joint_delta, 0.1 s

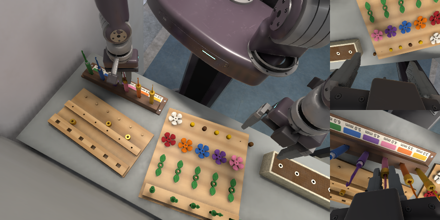R joints -18 23 43 115 45 0 104, 301 -111 117, -1 0 -100, -75 66 1, 17. L joints 40 5 15 148 -2 12 -38, 208 313 246, 0 1 -100, 0 -100 -1, 94. Torso joints 807. Base. Camera 499 199 663, -36 -23 -91, -70 71 10

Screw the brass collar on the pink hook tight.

R500498501500577501570483 L500500500500500500500500 B500500500
